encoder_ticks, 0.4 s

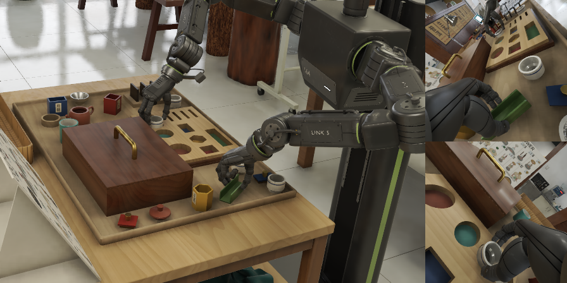R joints 106 43 -124 113 53 -44 69, 532 -132 850, 1 -2 -100, 94 35 0, 43, tips 13 12 105, 20 67 105, 5 68 105, -9 36 47, -19 35 43. L joints 104 73 -123 126 74 -34 12, 431 212 838, 0 0 -100, -68 73 0, 29, tips 13 -18 105, 20 -60 105, 5 -60 105, -8 -34 56, -18 -32 50. Torso joints 642. Base. Camera 978 1397 1614, -33 -82 -46, -94 33 9
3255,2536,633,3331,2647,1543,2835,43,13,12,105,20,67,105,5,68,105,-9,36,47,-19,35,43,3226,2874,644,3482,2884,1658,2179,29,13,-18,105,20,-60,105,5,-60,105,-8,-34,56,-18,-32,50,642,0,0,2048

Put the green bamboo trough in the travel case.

3315,2594,630,3283,2840,1612,2562,47,13,10,105,20,69,105,5,69,105,-9,34,51,-18,34,46,3221,2872,642,3481,2877,1663,2182,12,13,-28,103,20,-56,104,5,-56,104,-8,-34,53,-17,-33,48,643,0,0,2048
